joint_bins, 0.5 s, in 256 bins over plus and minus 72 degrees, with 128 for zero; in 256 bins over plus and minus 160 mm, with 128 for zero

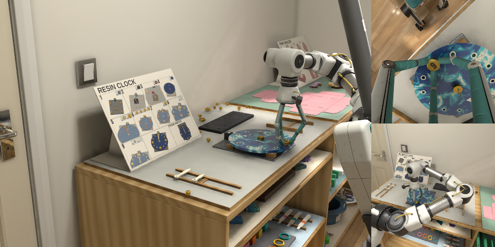R joints 131 49 -85 124 -66 100 -123, 412 -130 891, -1 0 -100, 93 36 -1, 24, tips 0 -18 198, 17 9 199, -15 10 199. Torso joints 125. Base. Camera -227 1236 1418, 60 -74 -30, -78 -63 0

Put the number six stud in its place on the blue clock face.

127 129 128 128 128 128 127 14 128 128 128 128 128 128 128 128 128 128 128 128 128
